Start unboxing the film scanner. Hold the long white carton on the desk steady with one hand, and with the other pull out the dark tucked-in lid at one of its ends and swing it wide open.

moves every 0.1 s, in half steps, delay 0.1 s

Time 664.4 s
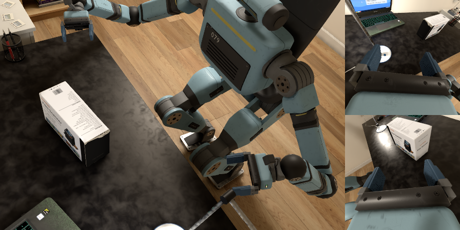C550 R439734527518531407402510485094e488775630 L575721378404529494493500600094e686778409

hold
R499500490502502500500 L487502506498502498500
R499498476508504501500 L468504516493506493493
R499496460514506500500 L444506527487510488500
R498496447518508500500 L425510537484512484477
R497498439520508500500 L414510544482514482500
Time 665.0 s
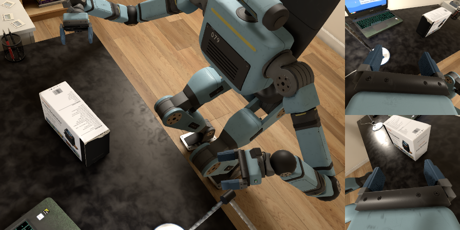C550 R439733520514538409401510489094e485772628 L566722383406534497499506600077e684773403

R498498435520510500500 L412512545480514479500e446434435
R498496435520510500500 L412512545480514479485e420454444
R498496435520510502500 L410512545482516480500e399476455
R496498433522510503500 L408512547482516480484e381492467
R496500433522510501500 L405512549480516479500e372498478
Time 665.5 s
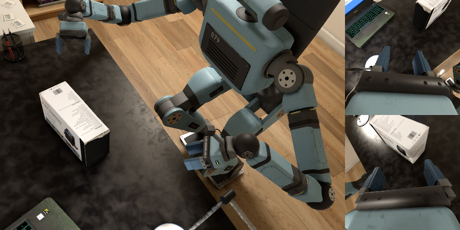C550 R438733502506556417401510500094e476764615 L542725395415552501515522596046e666759387

R498500433522512501500 L405514549478516479485e369498488
R498500431522512501500 L405514549478518479500e370494496
R498500431522510501500 L405514549480518479485e373490502
R498500433522510501500 L403514548480516479500e372484510
R498502433522510501500 L403516548478516479492
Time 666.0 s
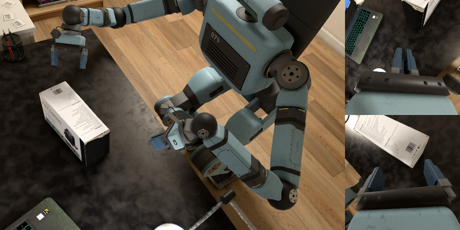C550 R438733483498572431401509512094e470754596 L516730408427568502535535587009e631757384

R498504433522510503500 L405518549478516479500
R500508434522510503500 L408518547480516479500
R500510434522512501500 L408520547480516479500
R500512436522512501500 L410522545480516481500
R499514441520510502500 L416522542482514482500
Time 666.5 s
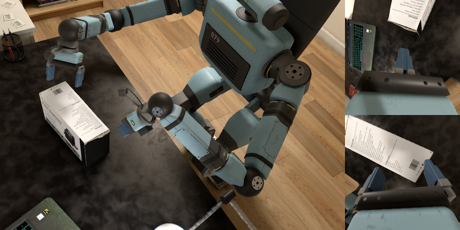C550 R437735463491586450403503524094e468741571 L488736421443582497557542571000e595748392

R498516453516508502500 L431520536484512484500
R498514466512506499500 L448516528487510488500
R500510480 L468510516493506493500
R501504490502500500500 L485506506
hold
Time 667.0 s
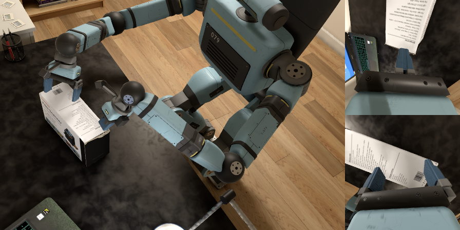C550 R437738455488591459404500528094e470736561 L476740427451587492566542563000e582743399

hold
hold
R504522499e504518500 L504518499e508518501
R506542497e508530501 L506536497
R505546495 L505542495500502500500
R502532496 L504536497
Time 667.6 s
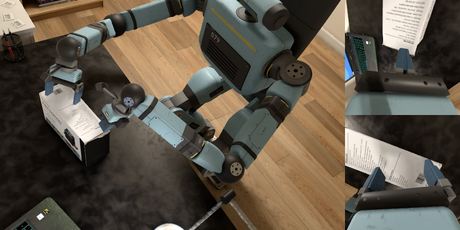C550 R438744454488591459404500528094e472741561 L476745426451587493566542562000e585747398

R504522500 L504530500
R502518500 L502526500
L503526494
L506526487
R498520498 L513526479
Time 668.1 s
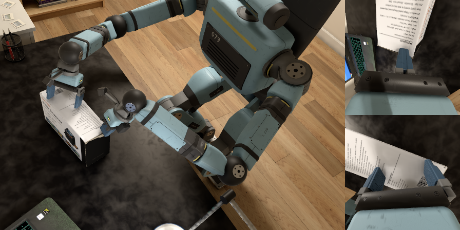C550 R438746454487590459404499528094e472742562 L477748426449586493565544562000e587748398

L516526470
L517524462
L515522458
L512522453
L506522450
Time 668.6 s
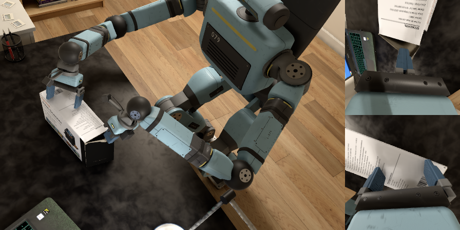C550 R438746454487590458404500528094e472742562 L482748418449586493566544562000e593748394

L500520450
L497516455
L495498477e494496501
L492482501
L486482533
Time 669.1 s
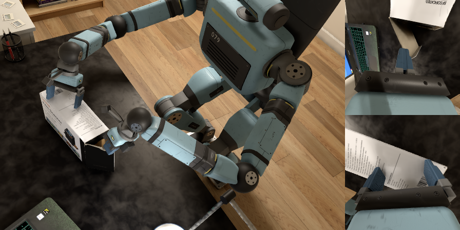C550 R438746454488590459404500529094e472742562 L482747409451587493566543562000e594747393

L481496552
L485518540
L492530513
L500526480500498500500
L500512454498498498500
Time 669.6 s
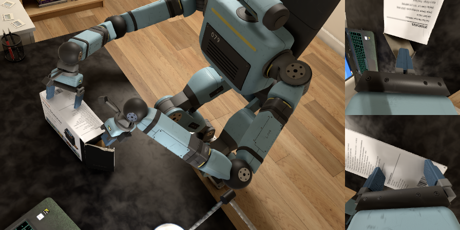C550 R438746454488590459404500529094e472742562 L479749417451587493566542562000e591748395

L482506431497498496500
L463506425495496495500
L453510438495496495500
L449508459495496495500
L443508475493496495500
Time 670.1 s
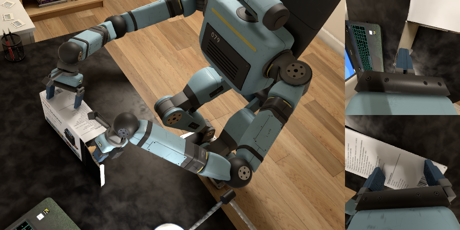C550 R438746454488590459404500529094e472742562 L472751400455588488566542562000e585742396

L439504484493496495500
L448502494
L464502502496498498500
L482502502
L492502501500500500500e495506507
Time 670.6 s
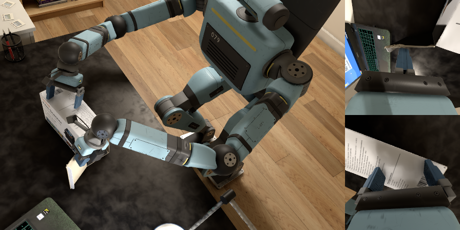C550 R438746454488590459404500529094e472742562 L460751398458589482566543562000e575737403

L498504500
hold
hold
hold
L498504498
L496506498
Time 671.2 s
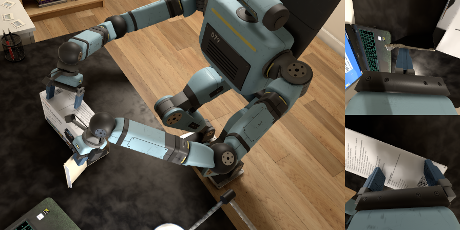C550 R438746454488590459404500529094e472742562 L460751398458589483566543562000e575738403

hold
hold
hold
R502502500 L504486499
R504484502 L512466499502502502525
R512458514500500500500 L528444505
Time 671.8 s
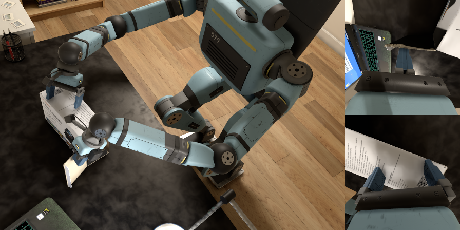C550 R438746454488591459404500529094e471741561 L460749398458589483566543562000e576737402

R523436525 L543432511504502502540
R534438536 L554436521504502502540
R539450541 L563448528504502502540
R542462548 L568460535504502502540
R544468550 L568468539504502502500e537514478
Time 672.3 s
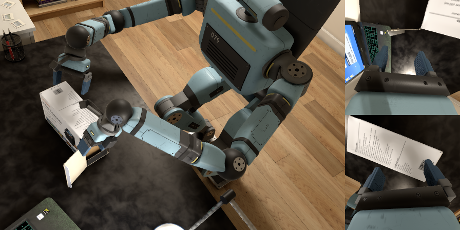C550 R445733461488590459404500529094e469738567 L472735402455588486565543562075e583735395

R535478541e497512526 L555480531
R523490527 L536490521502502500500
R511498511 L517498510
hold
R502500500
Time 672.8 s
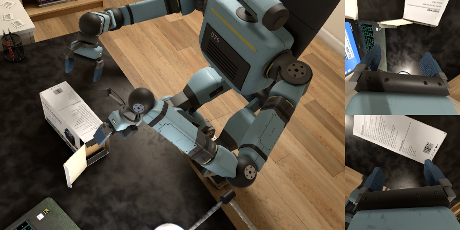C550 R453727471488590459404500529094e468740573 L484729409453588488566543562094e590737391

hold
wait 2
L500500500
L500498502
hold
hold
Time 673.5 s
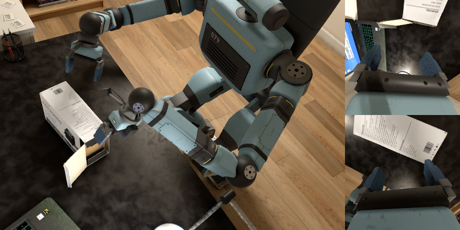C550 R453727471488591459404500529094e468740573 L484729409454588488566543562094e590737391

hold
hold
hold
hold
hold
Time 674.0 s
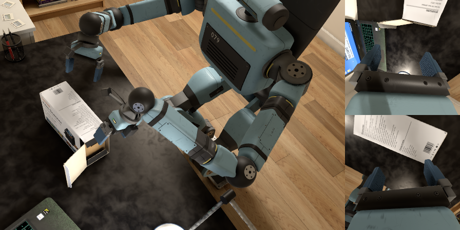C550 R453727471488591459404500529094e468740573 L484729409454588488566543562094e590737391

hold
hold
hold
hold
hold
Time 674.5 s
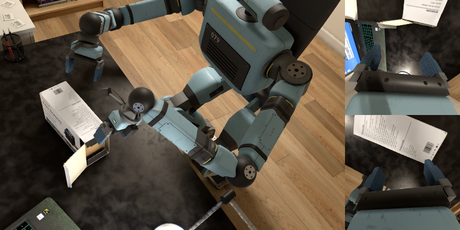C550 R453727471488591459404500529094e468740573 L484729409454588488566543562094e590737391

done
